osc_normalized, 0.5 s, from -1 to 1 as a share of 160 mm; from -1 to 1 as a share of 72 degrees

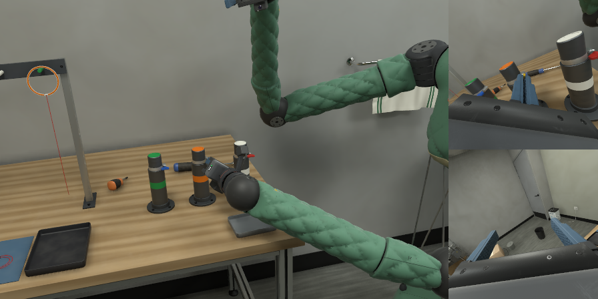R 775 -135 567, 56 83 -7, 80 -56 -19, 110. L 891 -192 130, 5 -100 0, -76 -4 -64, 3. Camera 1218 856 609, -31 -88 -37, -93 35 -6

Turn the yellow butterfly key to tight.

[0.000, 0.000, 0.000, 0.000, 0.000, 0.000, -1.00, -0.006, 0.001, 0.001, 0.032, -0.625, -0.001, 0.92]
